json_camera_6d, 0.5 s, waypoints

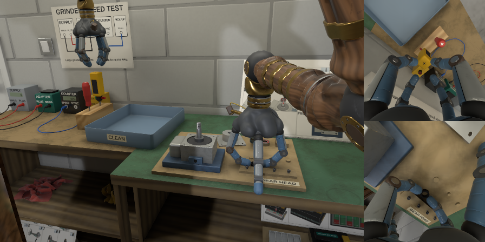R 211 130 751, 4 94 33, 98 3 -21, 24, tips 0 -21 163, 146 0 157, 0 22 163, -146 0 158. L -387 -261 1149, 4 94 33, -27 33 -91, 52, tips 0 36 179, 36 0 179, 0 -35 178, -35 0 179. Base. Camera 1251, -4 -94 -33
{"right": {"position": [0.211, 0.130, 0.751], "rotation": [0.209, -0.331, 0.920, 0.977, 0.034, -0.210], "gripper": 0.024, "thumb": [0.000, -0.021, 0.163], "index": [0.146, 0.000, 0.157], "middle": [0.000, 0.022, 0.163], "ring": [-0.146, 0.000, 0.158]}, "left": {"position": [-0.387, -0.261, 1.149], "rotation": [0.963, 0.056, -0.262, -0.266, 0.330, -0.906], "gripper": 0.052, "thumb": [0.000, 0.036, 0.179], "index": [0.036, 0.000, 0.179], "middle": [0.000, -0.035, 0.178], "ring": [-0.035, 0.000, 0.179]}, "base": [0.000, 0.000, 0.000]}

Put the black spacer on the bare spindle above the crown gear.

{"right": {"position": [0.211, 0.130, 0.751], "rotation": [0.209, -0.331, 0.920, 0.977, 0.033, -0.209], "gripper": 0.005, "thumb": [0.000, -0.016, 0.161], "index": [0.138, 0.000, 0.163], "middle": [0.000, 0.015, 0.159], "ring": [-0.139, 0.000, 0.164]}, "left": {"position": [-0.387, -0.261, 1.149], "rotation": [0.963, 0.056, -0.262, -0.266, 0.330, -0.906], "gripper": 0.052, "thumb": [0.000, 0.036, 0.179], "index": [0.036, 0.000, 0.178], "middle": [0.000, -0.036, 0.178], "ring": [-0.036, 0.000, 0.179]}, "base": [0.000, 0.000, 0.000]}
